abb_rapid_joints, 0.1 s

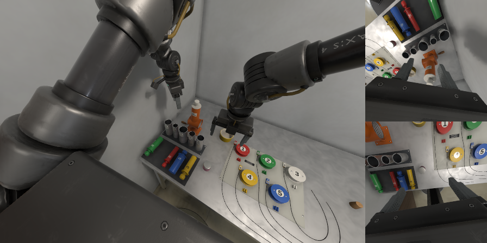R joints 131 -9 -132 105 -34 28 -157, 457 -1 307, 0 0 -100, 0 -100 0, 110. L joints 131 -14 147 103 46 26 144, 551 276 322, 5 -12 -99, 73 68 -5, 62. Torso joints 826. Base. Camera 121 35 719, 60 29 -74, 44 -90 0
T_ROB_R: MoveAbsJ [131.2,-8.7,-132.3,105.3,-33.8,28.3,-157.4], vmax, fine, tool0;
T_ROB_R: g_MoveTo 110.0;
T_ROB_L: MoveAbsJ [131.2,-13.9,146.7,102.6,46.4,26.5,144.4], vmax, fine, tool0;
T_ROB_L: g_MoveTo 61.7;
Set_torso [825.6];
Set_base [0.0,0.0,0.0];

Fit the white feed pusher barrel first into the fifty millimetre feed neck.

T_ROB_R: MoveAbsJ [131.2,-8.7,-132.3,105.2,-33.8,28.5,-157.4], vmax, fine, tool0;
T_ROB_L: MoveAbsJ [127.5,-13.3,145.6,93.7,51.5,28.2,141.0], vmax, fine, tool0;
